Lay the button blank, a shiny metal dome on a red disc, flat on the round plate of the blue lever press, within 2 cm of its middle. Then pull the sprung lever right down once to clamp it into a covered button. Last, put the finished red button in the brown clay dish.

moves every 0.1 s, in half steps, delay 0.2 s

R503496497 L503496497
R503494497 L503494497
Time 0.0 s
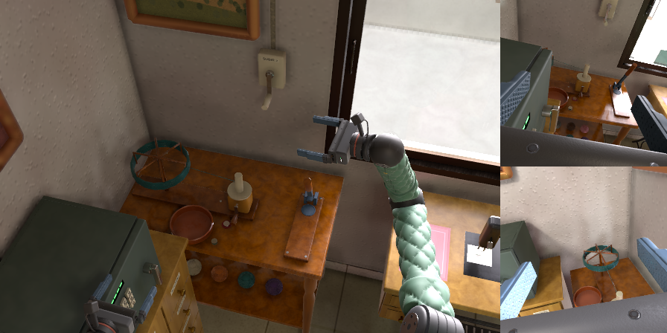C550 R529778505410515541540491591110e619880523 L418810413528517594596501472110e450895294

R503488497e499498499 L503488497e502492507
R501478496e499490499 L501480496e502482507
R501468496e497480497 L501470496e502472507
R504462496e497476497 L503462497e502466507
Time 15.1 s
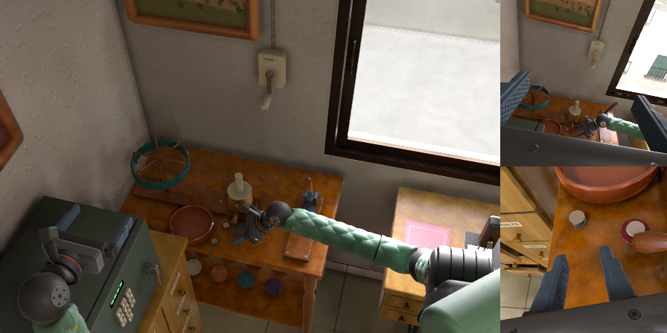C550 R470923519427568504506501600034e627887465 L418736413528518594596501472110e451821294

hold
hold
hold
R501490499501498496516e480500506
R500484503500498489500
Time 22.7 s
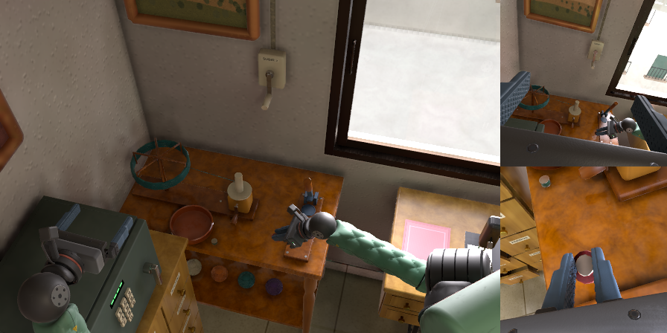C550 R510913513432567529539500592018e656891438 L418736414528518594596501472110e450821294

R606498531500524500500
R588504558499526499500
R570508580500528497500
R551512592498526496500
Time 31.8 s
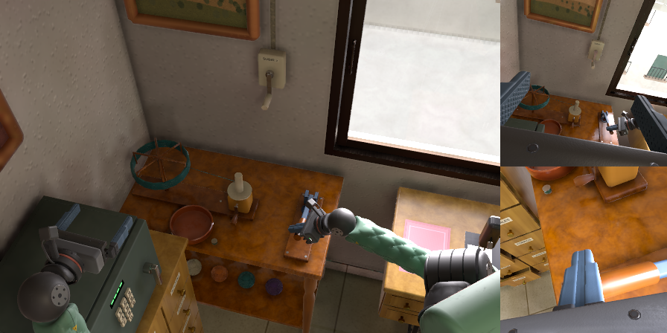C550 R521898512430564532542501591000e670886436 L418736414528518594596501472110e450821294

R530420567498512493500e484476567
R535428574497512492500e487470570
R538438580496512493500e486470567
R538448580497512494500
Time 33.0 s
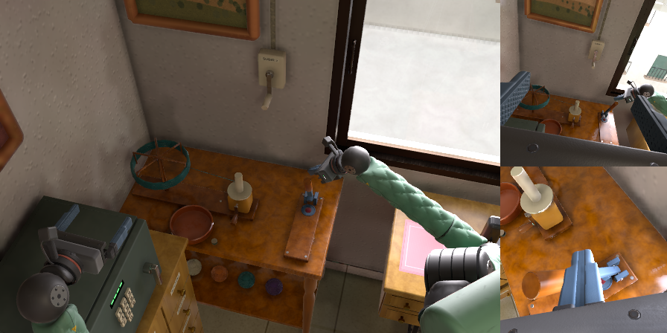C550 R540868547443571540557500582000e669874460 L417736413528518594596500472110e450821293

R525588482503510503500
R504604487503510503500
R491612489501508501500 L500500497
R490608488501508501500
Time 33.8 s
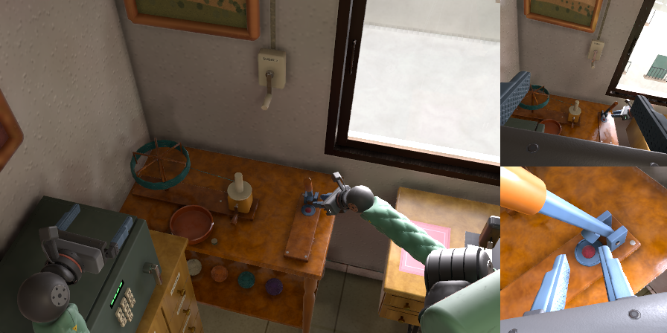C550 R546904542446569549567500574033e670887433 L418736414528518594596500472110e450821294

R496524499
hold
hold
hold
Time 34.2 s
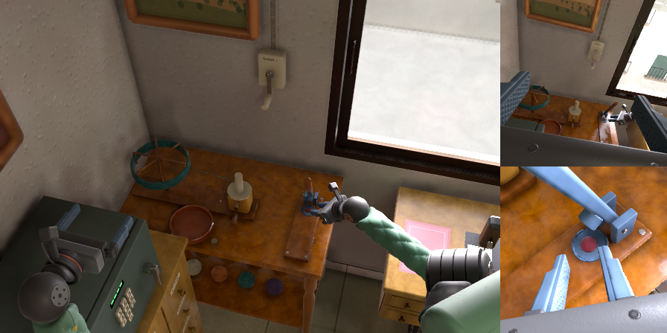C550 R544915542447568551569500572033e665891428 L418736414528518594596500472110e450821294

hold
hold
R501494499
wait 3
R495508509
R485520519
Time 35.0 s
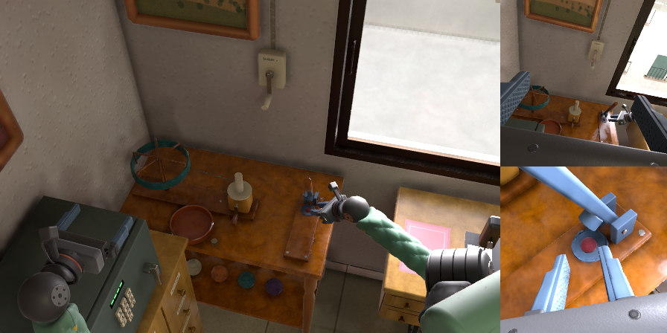C550 R544915542447568551569500572033e665891428 L418736414528518594596500472110e450821294

R477528528499500499500
R477530528
R481526523
R489520514
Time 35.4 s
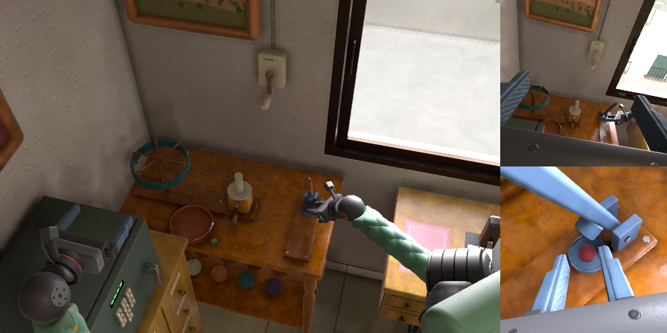C550 R541920547447568550569500572033e662892431 L418736414528518594596500472110e450821294

R492514509
R495512506
R497506503
hold
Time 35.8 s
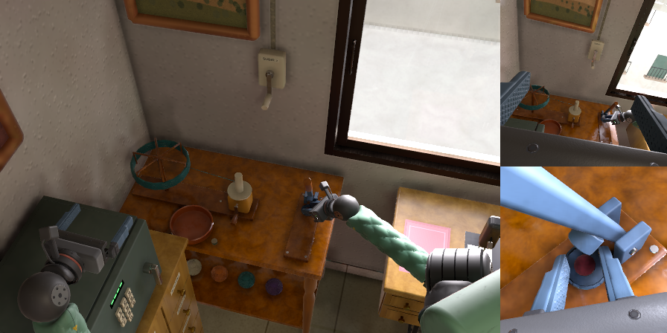C550 R538925550447568550569500572033e658893433 L418736414528518594596501472110e450821294

hold
R500502500500500500485
hold
hold
hold
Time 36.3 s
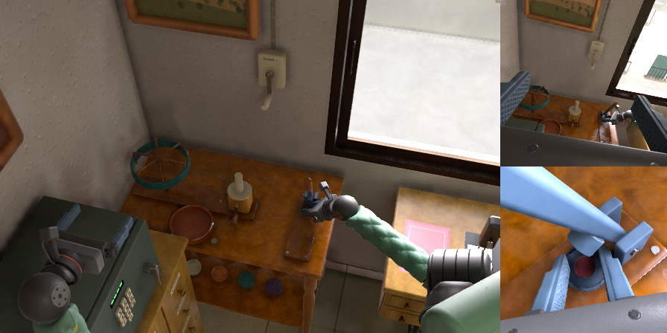C550 R538925550447568551569500572033e657893434 L418736413528518594596501472110e450821294

hold
hold
R503488491500500500494
R506474479
R507462455500496500500
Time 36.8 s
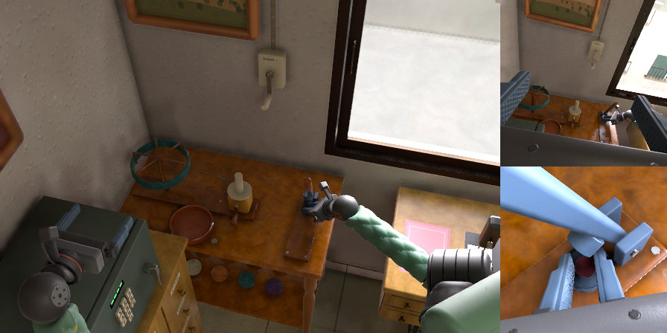C550 R538925551447568551569500572022e657893434 L418736414528518594596501472110e450821294

R505460431499490499500
R485464414499486499500e522494488
R462472406499486499500e505500491
R436478407499484499500e483508498
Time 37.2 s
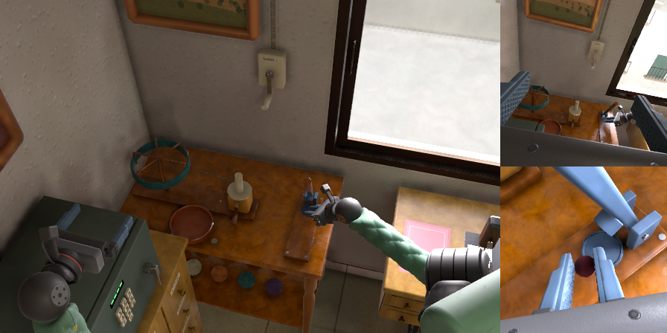C550 R538919541446569548566500575022e661892430 L418736414528518594596501472110e450821294

R425484416497484497500
R410486432496484493500 L501498499
R404486451494484492500
R394484469493484487500
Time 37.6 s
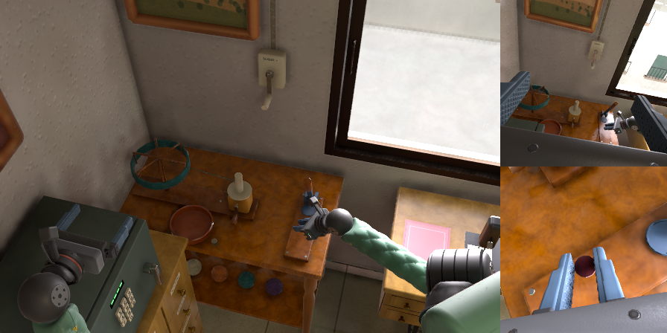C550 R525915523442571541558500581022e661893428 L418736414528518594596500472110e450821294

R393486482491486486500
R392486495491488486500
R394486499491488486500
R391486505491486483500
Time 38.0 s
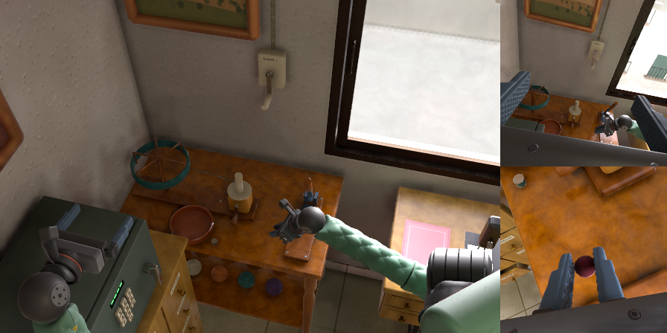C550 R503913517445578531549500587022e646895440 L418736414528518594596500472110e450821294

R393490509492486485500e373486570
R393492515494490489500e371486555
R394494516494494492500e374486543
R396492523497496494500e377482538
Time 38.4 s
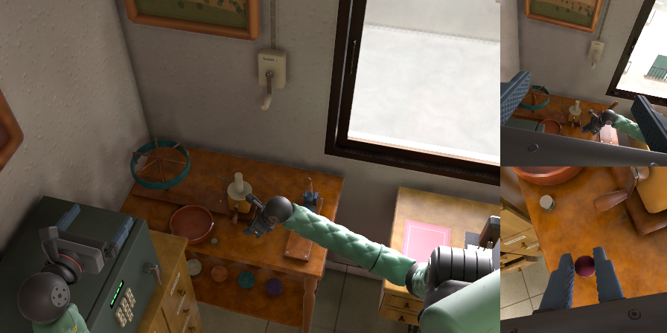C550 R481912519452585522541500591022e623893455 L418736414528518594596500472110e450821293

R395494524498496496500e378474536 L504496496
R396498529500496497500e393456556
R396498531500496497500e391450557
R403500533498496496500e397446554
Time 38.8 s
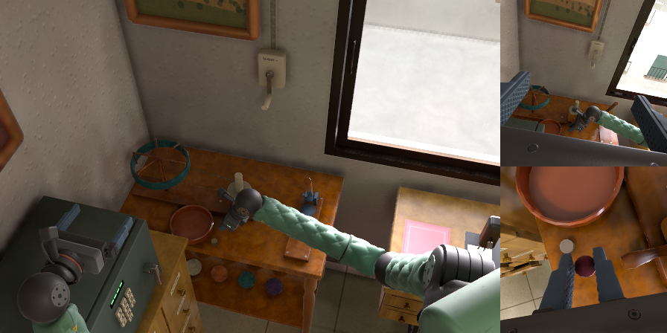C550 R458912524455587518538501592022e600889463 L418736414528518594596500472110e450821293

R407500528498496496500e398444547
R431498523
R457498514500498500500
R479496505
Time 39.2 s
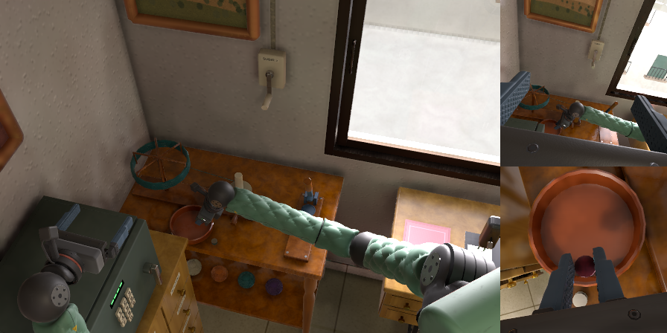C550 R438913531458589516535500594022e582878475 L418736414528518594596500472110e450821293

hold
R503496497
hold
hold
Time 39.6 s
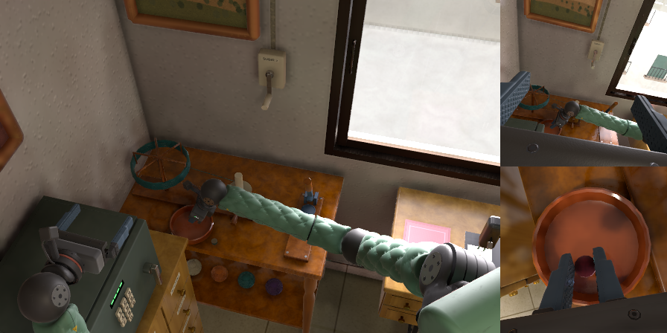C550 R434913533457589516535500594022e575876476 L418736413528518594596501472110e450821293

hold
R496512502
R489528506
R483546509
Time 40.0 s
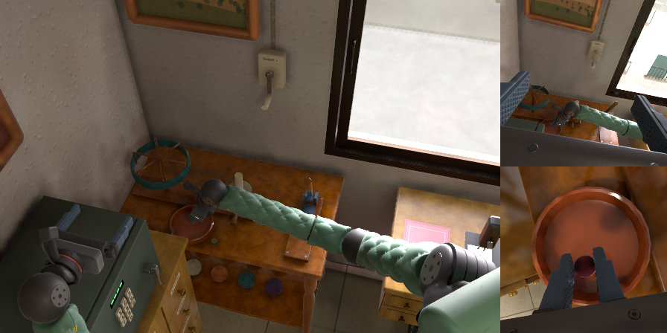C550 R434913533457589516535500594022e575876476 L418736413528518594596500472110e450821293

R482550510
R486550509e459486497
R492538506e472480509
R497524503e476482511
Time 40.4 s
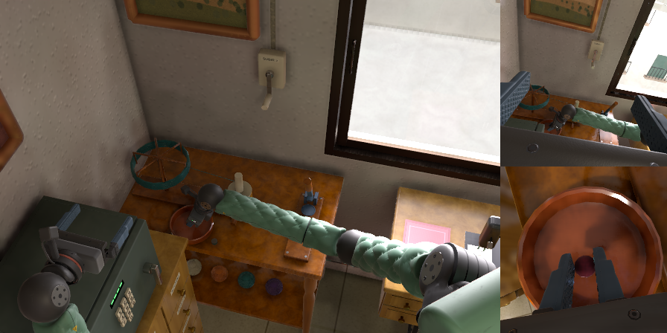C550 R430924535457589515535500594022e571875475 L418736414528518594596500472110e450821293

R500514500
R501506499
hold
hold
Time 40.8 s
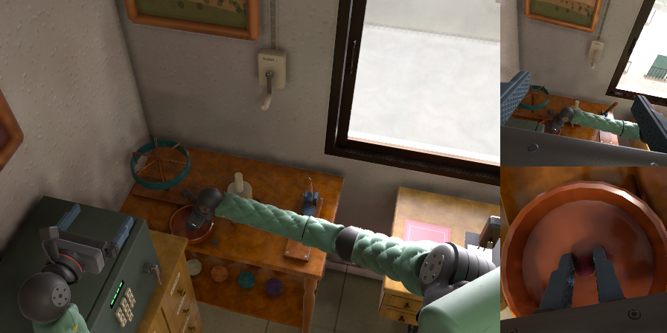C550 R429929536457589516535500594022e570873477 L418736414528518594596501472110e450821293

hold
R501496499500500500500
hold
hold
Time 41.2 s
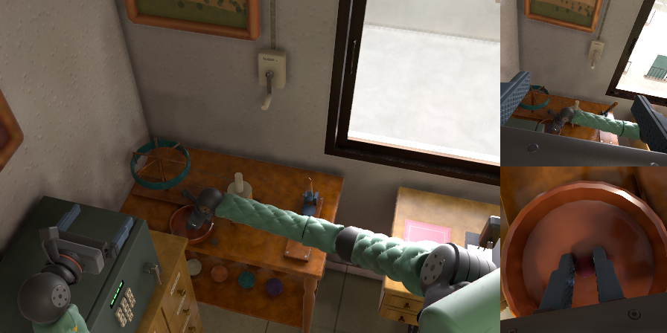C550 R429929536457589516535500594022e570873477 L418736413528518594596501472110e450821293

hold
hold
R503494497
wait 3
R501494499500500500523
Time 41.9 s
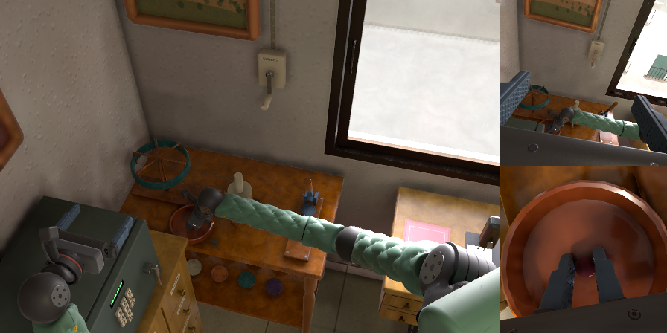C550 R429929536457589516535500594022e570873477 L418736414528518594596500472110e450821293

hold
hold
hold
R503494497
R505482494
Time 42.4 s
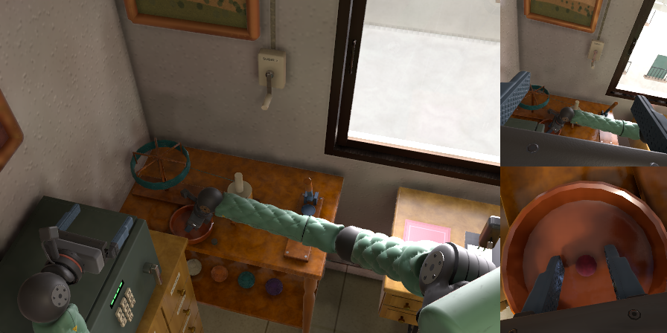C550 R429929536457589516535500594045e570873477 L418736414528518594596501472110e450821293

R511464491500500497500
R518444487500498497500
R525428479500496500525
R536422468500496500500e526498511
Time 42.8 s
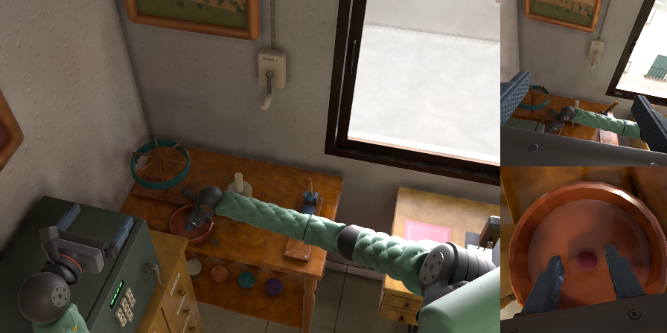C550 R431924535458589516535500594045e572873478 L418736414528518594596500472110e450821293

R544418459499496499500e531500510
R544422453499496499500e530500509
R541432456499496499500e526498511
R533446465e516498507
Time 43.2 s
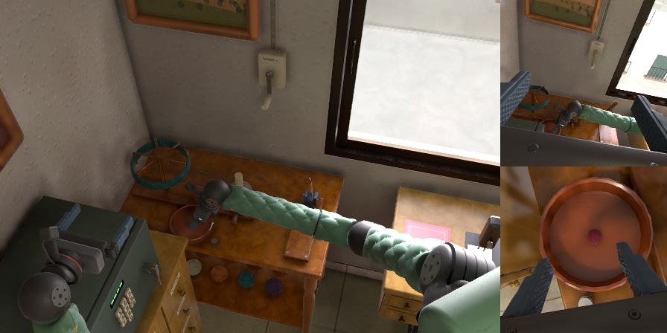C550 R438909529458590514532500595070e581872481 L418736413528518594596501472110e450821293

R522464477499498499500
R512480487
hold
hold
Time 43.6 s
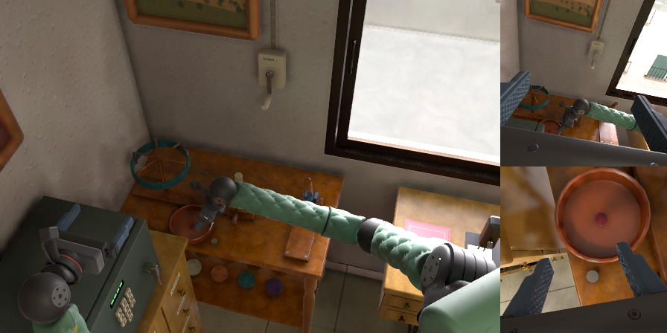C550 R444900523458590513530500595070e588872483 L418736413528518594596501472110e450821293

hold
hold
hold
hold
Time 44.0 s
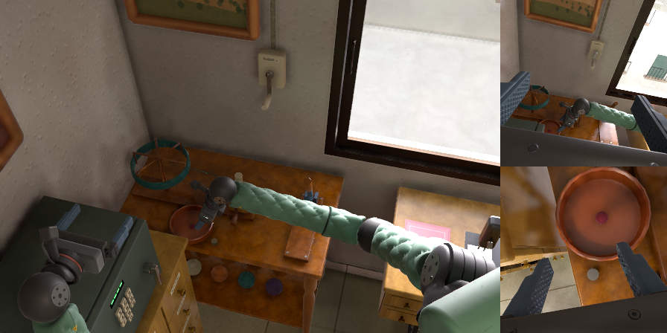C550 R444900522458590513530500595070e588872484 L418736414528518594596500472110e450821293

R501496499
hold
hold
hold
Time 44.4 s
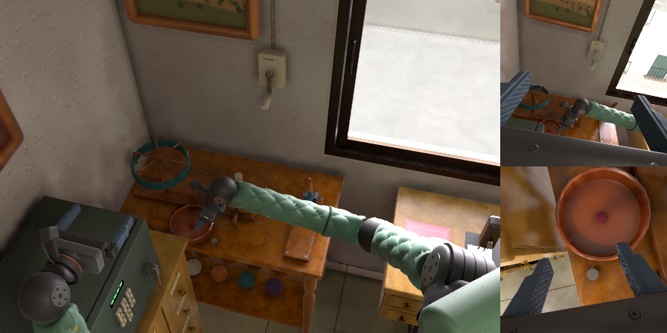C550 R444900523458590513530500595070e588872484 L418736414528518594596501472110e450821293

done
